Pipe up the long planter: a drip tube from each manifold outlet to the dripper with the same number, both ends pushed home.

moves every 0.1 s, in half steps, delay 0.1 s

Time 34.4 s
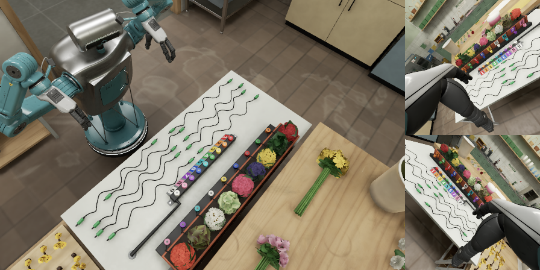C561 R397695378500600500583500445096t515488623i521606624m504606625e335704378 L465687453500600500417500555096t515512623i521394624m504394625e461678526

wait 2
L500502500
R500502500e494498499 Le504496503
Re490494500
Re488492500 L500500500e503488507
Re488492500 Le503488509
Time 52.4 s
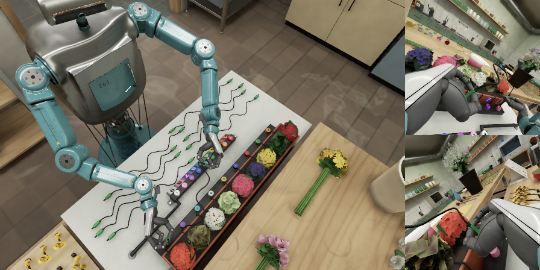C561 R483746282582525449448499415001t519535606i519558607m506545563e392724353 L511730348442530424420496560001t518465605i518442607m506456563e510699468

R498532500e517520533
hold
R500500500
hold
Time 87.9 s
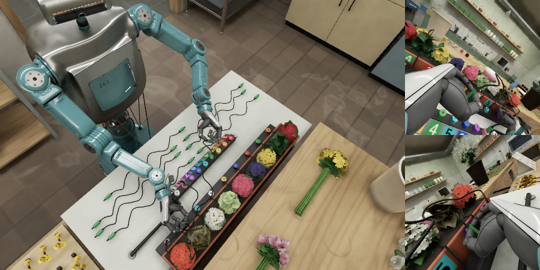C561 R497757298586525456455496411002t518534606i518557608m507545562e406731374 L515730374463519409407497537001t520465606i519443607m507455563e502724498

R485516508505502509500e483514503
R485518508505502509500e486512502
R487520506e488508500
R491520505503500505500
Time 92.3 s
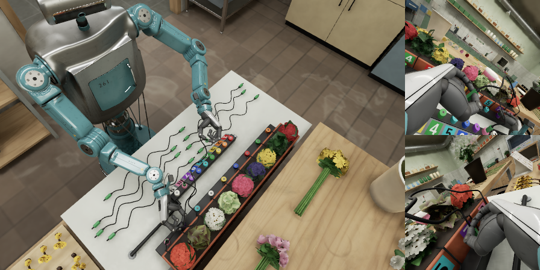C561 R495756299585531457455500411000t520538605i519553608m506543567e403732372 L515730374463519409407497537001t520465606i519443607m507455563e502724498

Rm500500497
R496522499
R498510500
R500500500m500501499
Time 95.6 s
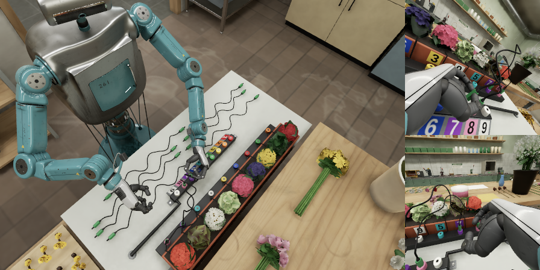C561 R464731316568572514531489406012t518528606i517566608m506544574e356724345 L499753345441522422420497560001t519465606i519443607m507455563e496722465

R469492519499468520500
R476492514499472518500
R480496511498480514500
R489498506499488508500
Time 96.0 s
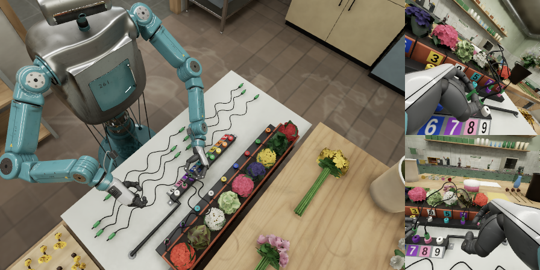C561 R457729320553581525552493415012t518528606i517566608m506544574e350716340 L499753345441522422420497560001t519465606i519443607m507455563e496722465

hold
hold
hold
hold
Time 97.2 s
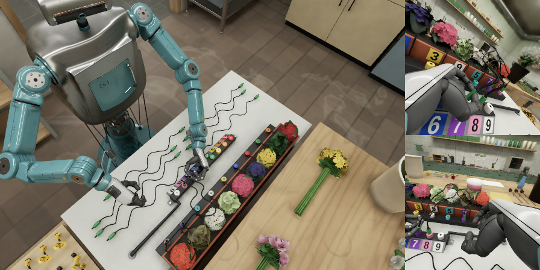C561 R456729321550582527555494417012t518528606i517566608m506544574e349714339 L499757345441522422421502561001t519465606i520443607m507455563e493724463

L512518514
L512522514
L512522514
L509518509
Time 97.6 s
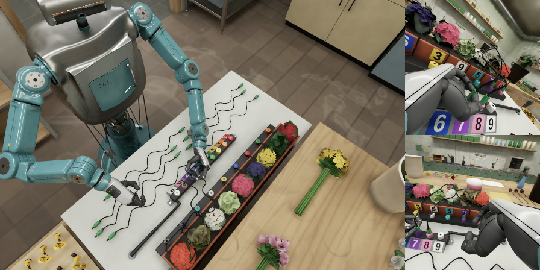C561 R456729321550582527555494417012t518528606i517566608m506544574e349714339 L500758346441521422421502561002t519466606i520443608m507455563e494724463

hold
hold
hold
hold
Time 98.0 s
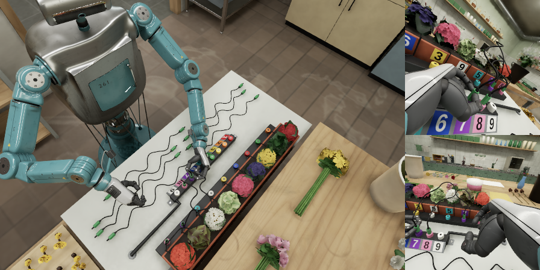C561 R456729321550582527555494417012t518528606i517566608m506544574e349714339 L500758347441521422421502561002t520466607i520443608m507455563e494724463

hold
hold
hold
hold
L504510503t499486492i502514490
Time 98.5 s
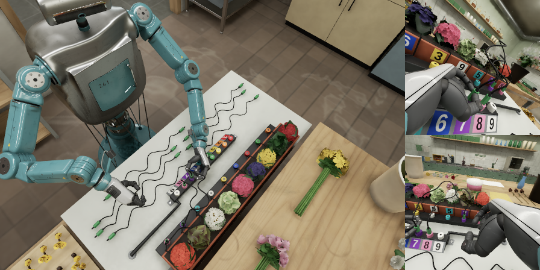C561 R456729321550582527555494417012t518528606i517566608m506544574e349714339 L500758347441521422421502561002t520466607i520443608m507455563e494724463

L500506500500500500500t499494497i500507496
Lt500501500i501500500
L500504502i501499500
L500496502502500500500t500502500i500498500
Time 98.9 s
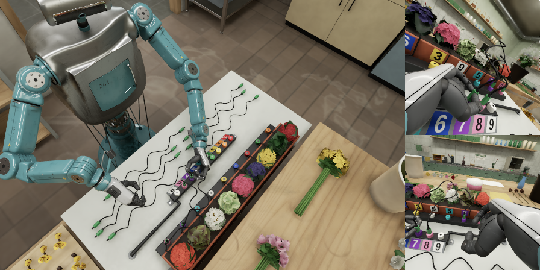C561 R456729321550582527555494417012t518528606i517566608m506544574e349714339 L500758346441521422421503561003t520466607i519442608m507455563e493725463

L500484498502500500500t500503500i500497500
L500476498504498501500t500504500i500496500
L500478498504498503500t499502500m500501504
L500486500i499497500m500502507
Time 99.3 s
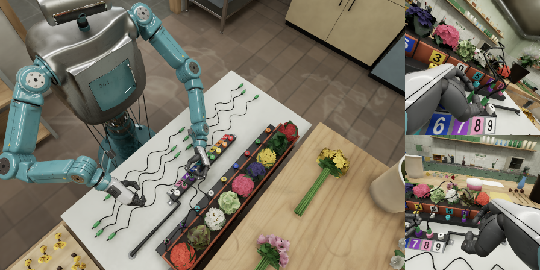C561 R456729321550582527555494417012t518528606i517566608m506544574e349714339 L500756346441523422421501561007t520469607i520439608m507455563e495723465

Lt498500500m500501508
L500500500m499500506
Li499500500m499500505
Lt499497500i499503500
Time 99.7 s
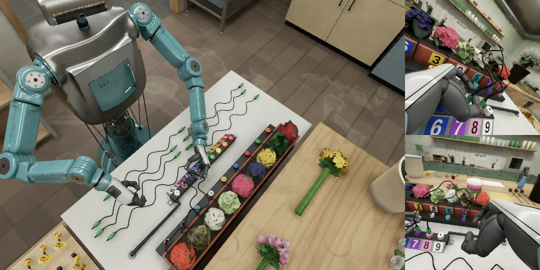C561 R456729321550582527555494417012t518528606i517566608m506544574e349714339 L500754346441522422420500560009t518470607i519436608m507457571e496723465

L498500498t500495500i500505500
L497502495
L499502496t500497500i500505500
Lt500498500i501505500
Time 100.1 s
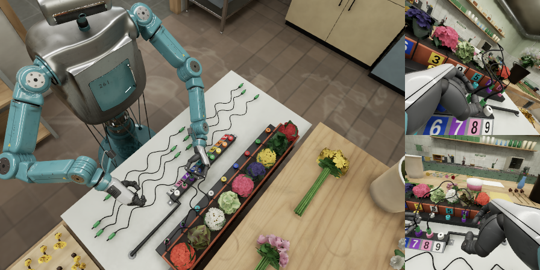C561 R456729321550582527555494417012t518528606i517566608m506544574e349714339 L500754346441522422420500560003t518466607i518440608m506457574e496723465

Lt500503500i501505500
Li501505500
L502504502t500502500
L503510505t501493497i501505496m500500499
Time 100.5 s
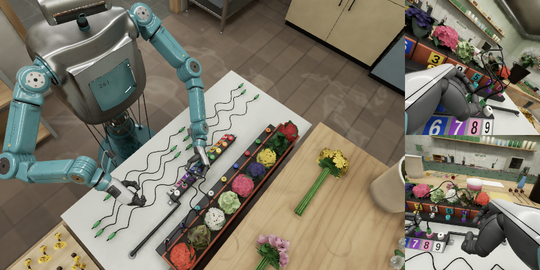C561 R456729321550582527555494417012t518528606i517566608m506544574e349714339 L500754346441522422420500560001t518467607i519445608m506457574e496723464

L501518506t502484492i503512491m500500497
L501524504t503476485i504519484
L503532505t503475482i505521483m500500497
L501538506t502476484m500500497
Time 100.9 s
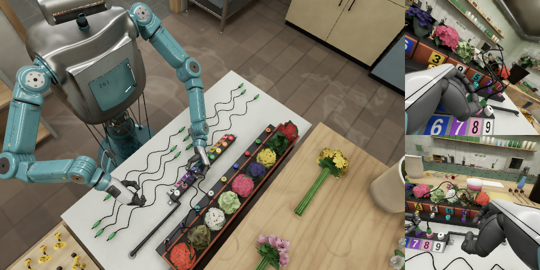C561 R456729321550582527555494417012t518528606i517566608m506544574e349714339 L500755346441521422421501561000t519464605i519447607m506457571e495723464

L503540509t502478486i505521484m500500497
L505536509m500500497
Li505522483m500500497
hold
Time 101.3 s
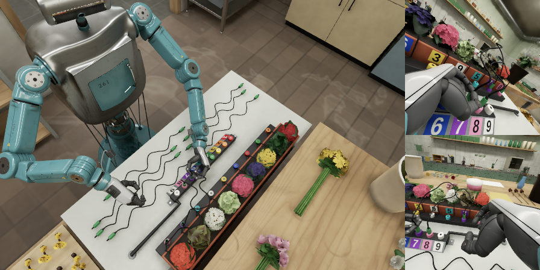C561 R456729321550582527555494417012t518528606i517566608m506544574e349714339 L500756346440521422421502561000t520461604i519447607m506457568e494723463

Lt502478485m500500497
hold
L505534509
L503522507m500499498
L502510502
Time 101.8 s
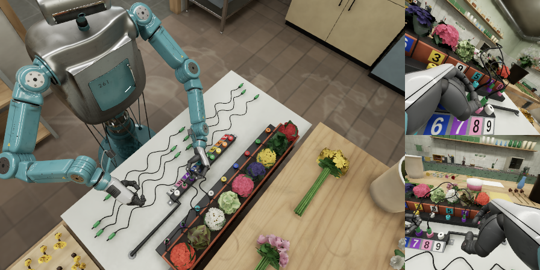C561 R456729321550582527555494417012t518528606i517566608m506544574e349714339 L500756346441521422421502561000t520462604i519447607m506457564e494723463

L502500500
L500492500
hold
Lt502478485i505522483m500499500
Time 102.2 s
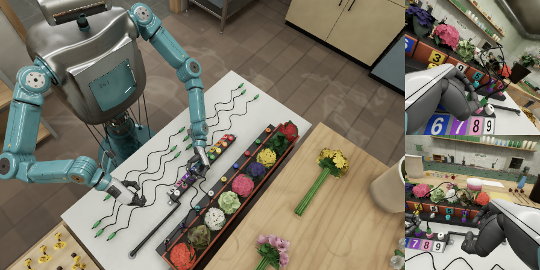C561 R456729321550582527555494417012t518528606i517566608m506544574e349714339 L500755346441523422420500560000t519462605i519447607m506456563e495723464

L500494500
Lt503477484i505523482
R496502501
R481508507495498505500 Lt503483490i504515488m500500502
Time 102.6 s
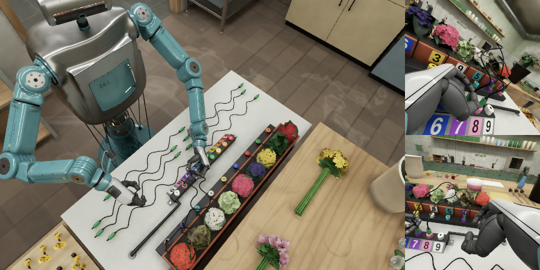C561 R456729321550582527555494417012t518528606i517566608m506544574e349714339 L500755346441522422420500560000t518462605i519448608m506455563e495723464

R462514512490494511500 L500498500t500498497i500500496m500501504
R440524519487492518500 Lt500508502i499488500m500501507
R423532525484490524500 L502496500t499511501i498486500
R415536529482488528500 L505480507t500511502i498487501
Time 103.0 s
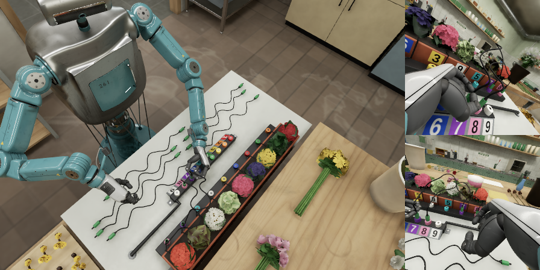C561 R446733324541588522559493419012t518528606i517566608m506544574e343711340 L500754346441522422420500561001t518465606i519442607m506456568e495723464

R411536529479486529500 L508464513t500505500i499495500m500500502
R410536531479486529500 L515436523502500498500t500501500m500500505
R410538531482486528500 L515418531505500497500t500499500i500501500
R413540529482486528500 L503424545512500490500i500501500m500500503
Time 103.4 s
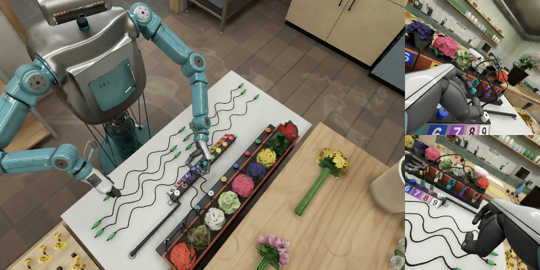C561 R426741330520597511568494427012t518528606i517566608m506544574e328702341 L503744349442523422420500560013t517472606i517433607m506456572e501719469

R417542528482488528500 L485444558521502481500e556426559
R427548527484490522500 L474466561528502478500e549418550
R437554527489492517500 L473484557530502476500
R450560523494494513500 L474496551532502477500
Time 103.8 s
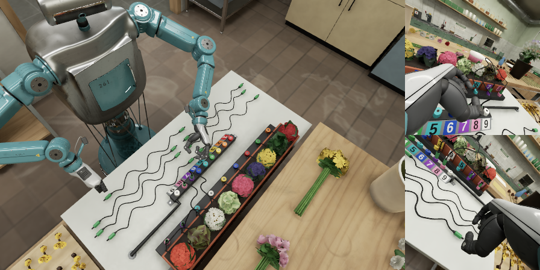C561 R409751335503600499574498433012t518528606i517566608m506544574e318690344 L500734361446543428420501560012t517472606i517434607m506456574e512705481

R463562519495496509500 L479500547532502475500
R476556514 L483504544532502475500
R484544512 L486506540532502475500
R493524507 L486506536532502475500
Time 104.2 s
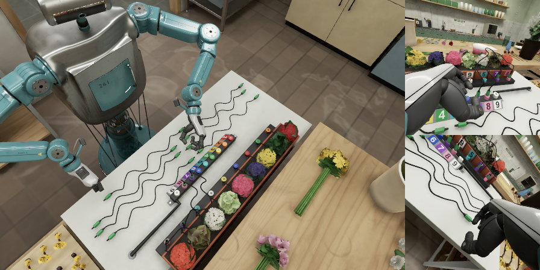C561 R401763339497600496576499435012t518528606i517566608m506544574e316689345 L496735372456567441421502561012t517472606i517434607m506456574e516692485

R498508502 L489508535532502475500
L491512531530502476500e501454480
L493514529530502476500
L495516530532502475500
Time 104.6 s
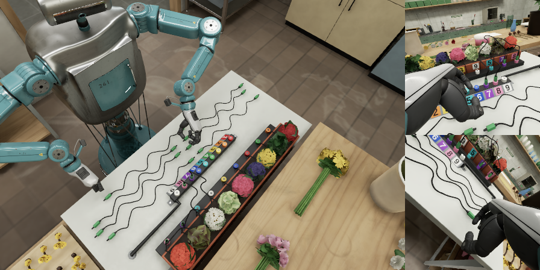C561 R401765340497600496576500435012t518528606i517566608m506544574e316690346 L494738380470586458422503562012t517472606i517434607m506456574e517682482

L496518528532502475500
L498520526530500474500
L498520524530500476500
L498520524532502477500e485476453
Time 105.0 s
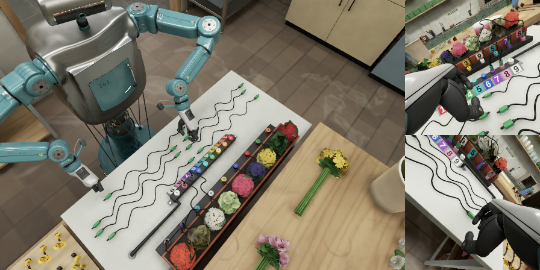C561 R401765339497600496576500435012t518528606i517566608m506544574e316690346 L494742387487597480423503564012t517472606i517434607m506456574e516676475

L500524524532502475500e482478449
L501524522530500474500
L501524522530500474500
L501524522530502474500
